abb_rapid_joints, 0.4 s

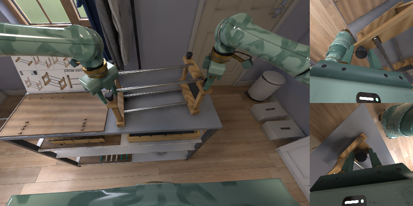R joints 80 46 -73 99 121 -120 -156, 488 -245 221, 1 1 -100, -92 39 -1, 42. L joints 110 37 -112 109 123 -87 145, 437 155 221, 0 -1 -100, 76 -64 1, 42. Torso joints 385. Base. Camera 123 -4 593, 59 -3 -81, -5 -100 0
T_ROB_R: MoveAbsJ [80.4,46.4,-73.0,99.0,121.5,-119.8,-155.9], vmax, fine, tool0;
T_ROB_R: g_MoveTo 42.3;
T_ROB_L: MoveAbsJ [110.2,36.5,-112.3,109.2,123.3,-87.5,144.6], vmax, fine, tool0;
T_ROB_L: g_MoveTo 42.3;
Set_torso [385.3];
Set_base [0.0,0.0,0.0];

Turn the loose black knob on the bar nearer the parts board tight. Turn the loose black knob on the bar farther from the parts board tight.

T_ROB_R: MoveAbsJ [82.8,46.7,-76.3,99.1,121.5,-117.5,-138.1], vmax, fine, tool0;
T_ROB_R: g_MoveTo 19.3;
T_ROB_L: MoveAbsJ [107.7,37.4,-109.0,109.2,123.0,-90.2,127.5], vmax, fine, tool0;
T_ROB_L: g_MoveTo 19.3;
Set_base [-0.1,0.0,0.0];
